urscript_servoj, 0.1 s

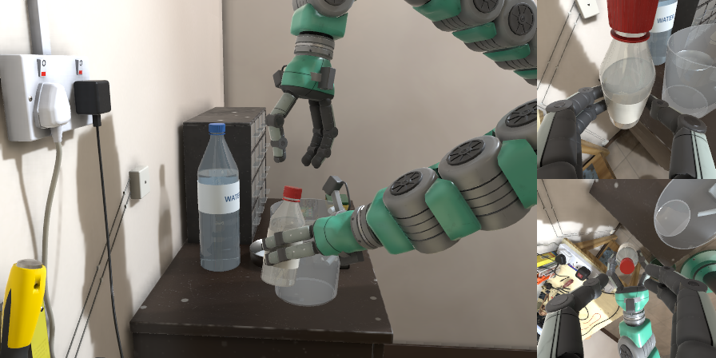R joints -22 23 7 -1 1 35 157, 832 -27 297, 18 13 -98, -83 -51 -22, 49, tips 0 -34 145, 12 33 147, -12 33 147. L joints 39 17 -35 16 131 16 -39, 851 -1 150, 60 -66 -45, -79 -57 -22, 47, tips 0 31 145, 12 -33 147, -12 -32 147. Camera 973 695 435, -13 -96 -23, -99 13 0
servoj([-0.3922, 0.3986, 0.1230, -0.0255, 0.0174, 0.6137, 2.7485]) # right
rq_move(155) # right
set_thumb([0.000, -0.034, 0.145]) # right
set_index([0.012, 0.033, 0.147]) # right
set_middle([-0.012, 0.033, 0.147]) # right
servoj([0.6855, 0.2959, -0.6044, 0.2729, 2.2928, 0.2745, -0.6863]) # left
rq_move(160) # left
set_thumb([0.000, 0.031, 0.145]) # left
set_index([0.012, -0.033, 0.147]) # left
set_middle([-0.012, -0.032, 0.147]) # left

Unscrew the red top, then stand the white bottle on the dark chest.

servoj([-0.3974, 0.3953, 0.1253, -0.0128, 0.0127, 0.5995, 2.7475]) # right
rq_move(165) # right
set_thumb([0.000, -0.033, 0.145]) # right
set_index([0.012, 0.032, 0.147]) # right
set_middle([-0.012, 0.032, 0.147]) # right
servoj([0.6848, 0.2955, -0.6035, 0.2729, 2.2910, 0.2750, -0.6845]) # left
rq_move(190) # left
set_thumb([0.000, 0.004, 0.136]) # left
set_index([0.012, -0.010, 0.141]) # left
set_middle([-0.012, -0.008, 0.140]) # left
